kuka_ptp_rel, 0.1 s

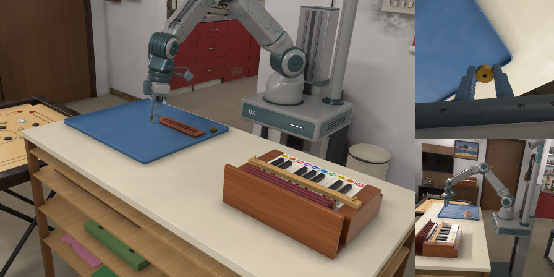R joints 30 42 32 89 -31 52 -136, 642 -105 126, 10 -7 -99, 52 86 -1, 25. Torso joints 521. Base. Camera 1388 765 551, -69 -60 -39, -67 74 4

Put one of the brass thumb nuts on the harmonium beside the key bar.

PTP_REL {A1 -1.72, A2 -1.09, A3 0.79, A4 1.15, A5 0.26, A6 0.16, A7 1.19}
GRIP(0.0)
